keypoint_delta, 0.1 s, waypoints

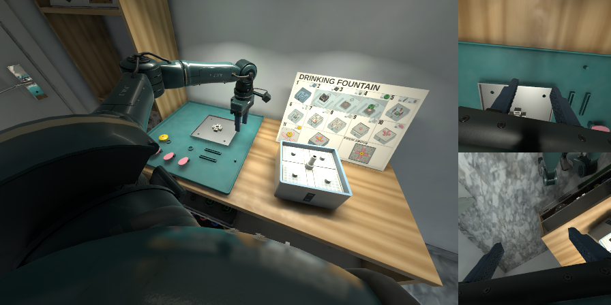R 396 161 -90, 0 100 0, -73 0 69, 110. L 52 379 537, 0 100 -1, -51 -1 -86, 55. Base. Head 43 46. Camera 482, 0 71 70, 100 0 0

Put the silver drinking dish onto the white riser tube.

L409517576507499496491499505 B500500500 E498500
